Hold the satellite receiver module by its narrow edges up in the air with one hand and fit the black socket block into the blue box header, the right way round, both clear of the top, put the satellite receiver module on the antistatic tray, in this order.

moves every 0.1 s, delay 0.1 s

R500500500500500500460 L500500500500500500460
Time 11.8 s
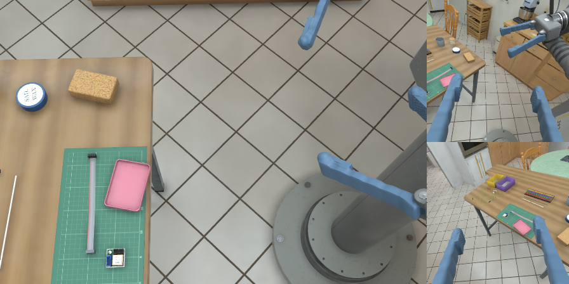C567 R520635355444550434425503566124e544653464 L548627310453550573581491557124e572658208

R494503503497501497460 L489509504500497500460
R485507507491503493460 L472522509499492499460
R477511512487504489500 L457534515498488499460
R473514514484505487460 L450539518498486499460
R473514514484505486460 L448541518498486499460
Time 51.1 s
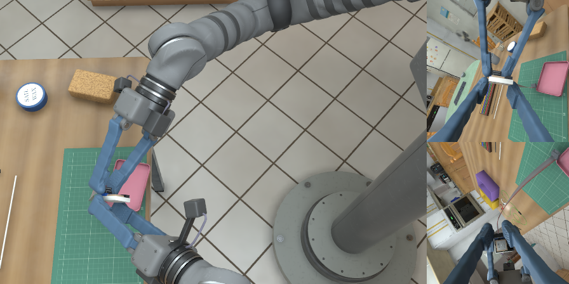C567 R456689310451540423550586513016e536702416 L457690304428533561551585514035e569665212

R502499501
R502498505
R502498506
R501499504
R501499502
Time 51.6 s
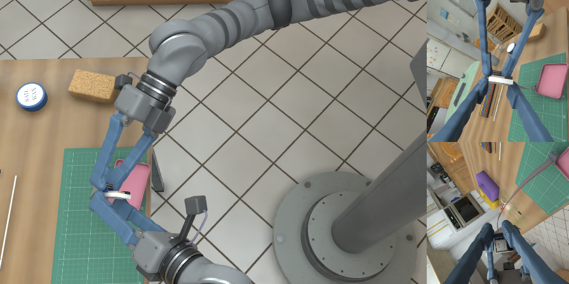C567 R457688311451540422550586513016e536702418 L457690306429533562551585513035e569665213

hold
hold
R500499501500500500510
R500499500500500500505
hold
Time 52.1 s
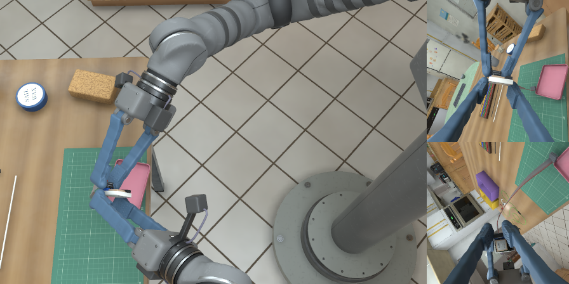C567 R457688312452540422550585513016e536702418 L458690306429533562551585513035e569665213

hold
hold
hold
R500500502
R500500505
R500499506
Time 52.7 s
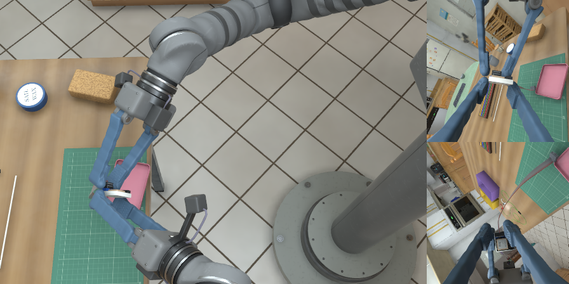C567 R457688312452540422550585513021e536702418 L457690306429533562551585513035e568665213

hold
hold
hold
R499500505
R499500508500500500486
R499500508
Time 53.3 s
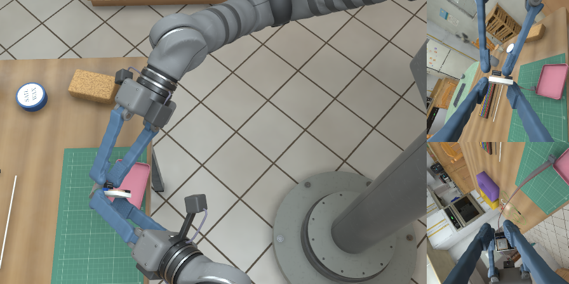C567 R457688313452540422550585513021e537702419 L457690306429533562551585513035e568665213

hold
hold
hold
hold
hold
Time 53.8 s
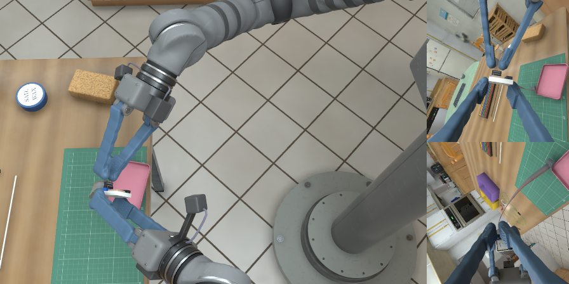C567 R457688316452540422550585513004e537702421 L457690306429533562551585513035e568665213

R500501498
R500501496
R500501495
R501500494
R501500494
R502500493
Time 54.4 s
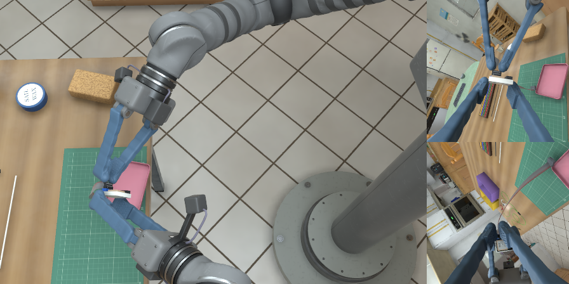C567 R456688314452540422550585513004e537702420 L457690306429533562551585513035e569665213

R501500491
R501501490
R501502488
R501502488
R501502489
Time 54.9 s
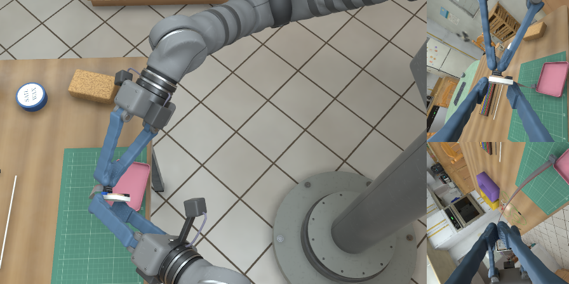C567 R456688313451540423550585513000e536702418 L457691304428533561551585514035e569665212

hold
hold
hold
hold
R502501497
R502500502
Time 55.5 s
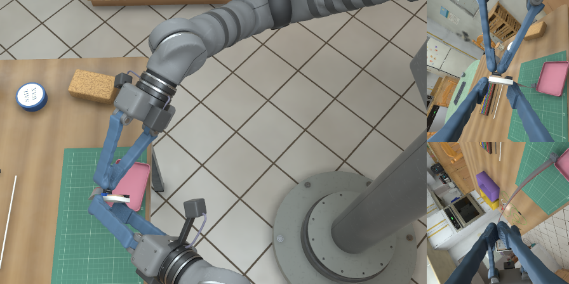C567 R456688312451540423550585513000e536702418 L457691304428533561551585514035e569665212

R502499506
R502499508500500500519
R501499506
hold
hold
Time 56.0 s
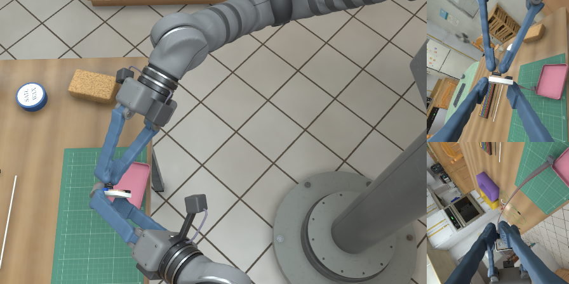C567 R457688314451540422550585513011e537702420 L457690306429533562551585513035e569665213

hold
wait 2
R500500498
R500501496
R500501494
R500501493
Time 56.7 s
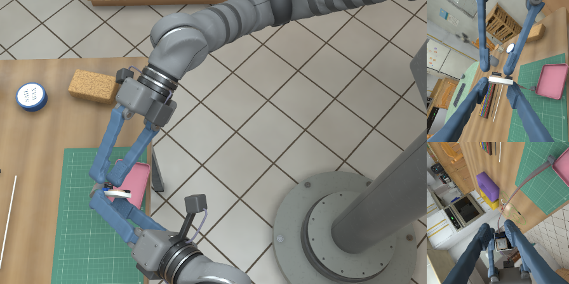C567 R457688313451540423550585513025e537702420 L457690306429533562551585513035e568665213

hold
hold
hold
R500500500500500500475
hold
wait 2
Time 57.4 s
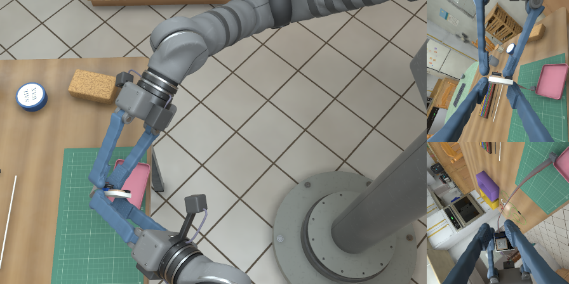C567 R457688312451540423550585513025e536702418 L457690306429533562551585513035e568665213

hold
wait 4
R500499501
R500499503
hold
hold
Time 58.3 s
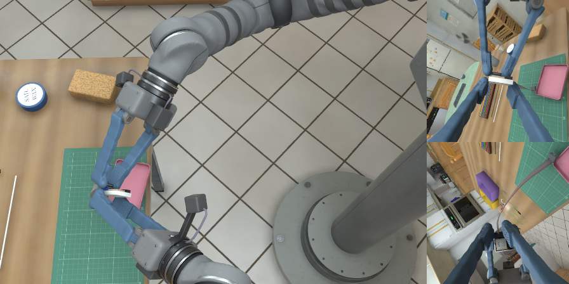C567 R457688312451540423550585513016e536702418 L457690307429533562551585513035e568665213

hold
L500501498500500500517
hold
hold
hold
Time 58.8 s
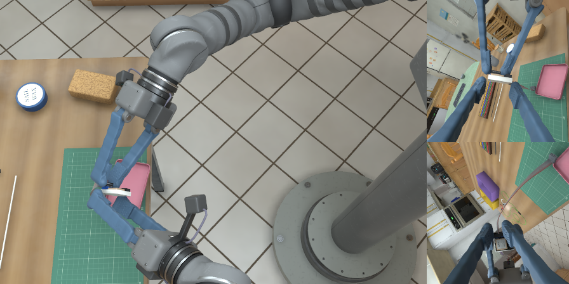C567 R457688313451540423550586513016e536702419 L457691306429533562551585513051e568665213

hold
hold
L501499499
L507497489
R500500499501499500500 L514495479
R499499496504494504500 L520494471501499499500
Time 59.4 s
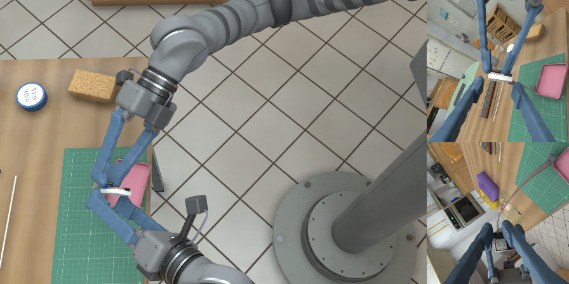C567 R457688313451540423550585513016e537702419 L458690305429533562551585513052e569665212

R498498493507489508500 L523494471504499497500e528488477
R496498492510486511500 L526494475507498493500
R496497491511484512500 L529495478511498490500
R496497491512484513500 L532496482513497487500
R496497491512483513500 L533497484515497486500
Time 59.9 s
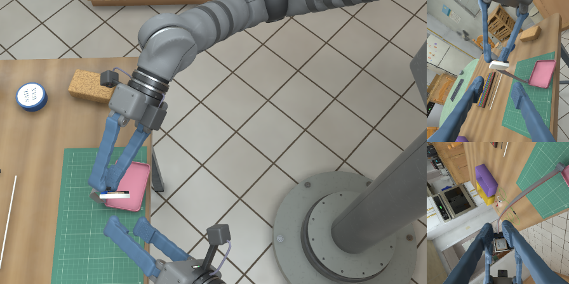C567 R456687310458543420538588528016e533696419 L468688294429533563556581520052e581661203

R496497491512483513500 L534497486516497485500
R496497491511483512500 L534497486517497485500
R496497491511484512500 L534497486517497485500
R496497491511484513500 L535497487517497485500
R496497491512484513500 L534496487517497485500
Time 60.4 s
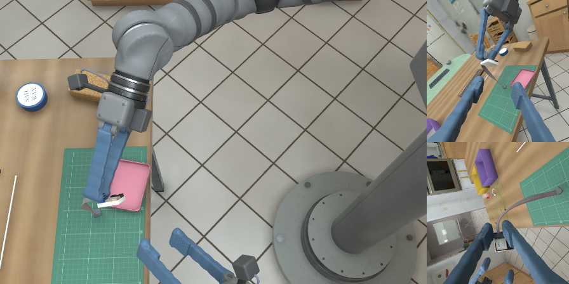C567 R454686306469550419511586549016e526685416 L482686287433533567569560540052e594661196

R495497491512484513500 L534496486516497485500
R496498491512484513500 L534497486516497485500
R495498491512484513500 L534497486516497485500
R496497491512484513500 L534497486517497485500
R496497491512484512500 L533496486517496485500
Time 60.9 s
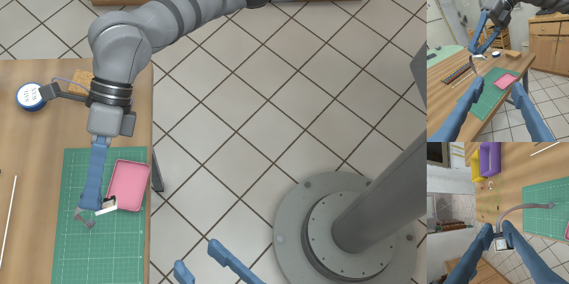C567 R452685302478559422482576563016e521675410 L497685281436530571577532555052e609661191

R495498492512484513500 L533496486517496485500
R495498492512484513500 L531496487516497486500
R495497492512484513500 L522498490511498490500
R496497491512484513500
R495497491512484512500
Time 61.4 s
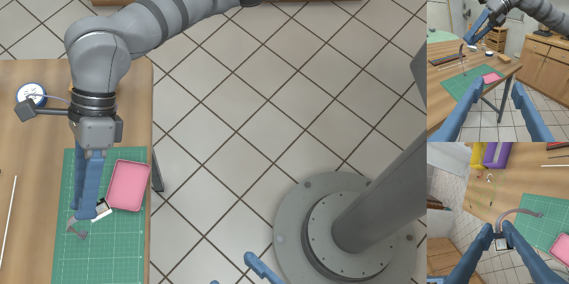C567 R450684299484568429453558567016e518663401 L510684276438526574577502564052e624658189

R495498491511483513500
R495497491511483513500
R495497492512484513500
R495497492512484513500
R495497492512484513500
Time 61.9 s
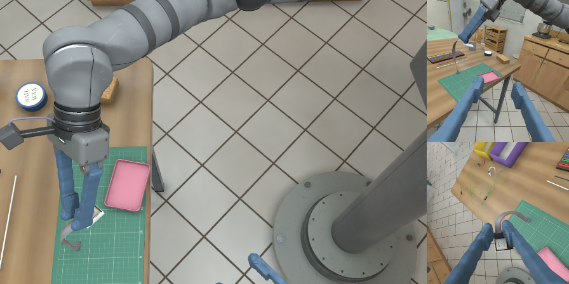C567 R448683295487577437429536560016e518652390 L511683275439526574577500564052e625657189

R495498492512484513500
R495498493512484513500
R496502495511485512500
R497508498510487511500
R500518505508490509500
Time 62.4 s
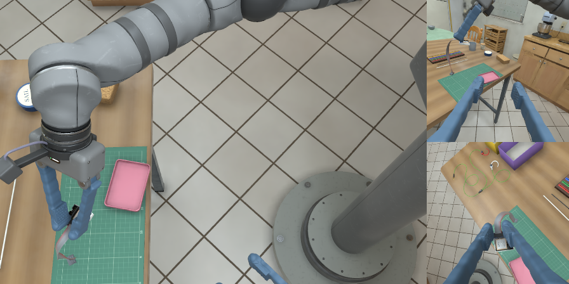C567 R446683292485584448411512545016e520644377 L511684275439526574577500564052e625657189

R503529511506492507500
R506541520
R509549525501497501500
R511555530e496542546
R512555532
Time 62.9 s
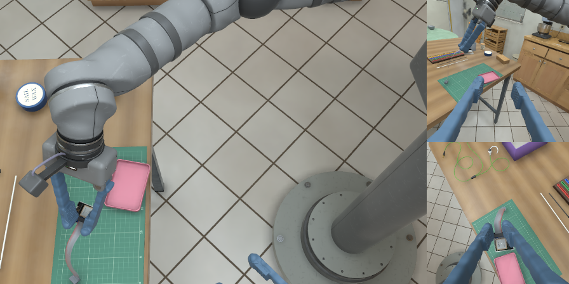C567 R448695297482587453406500535016e518651385 L511683275439526575577500564052e625657189

R512552533
R513548533
R513543534
R514539534
R512534532
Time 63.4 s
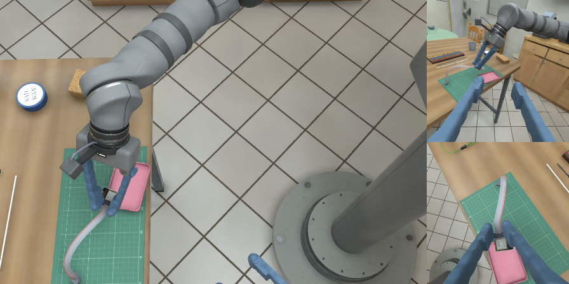C567 R453717311483587453406500535016e519666404 L511683275439526575577500564052e625657189

R511530527
R507523518
R504517509
R501513504
R501511502501500500500
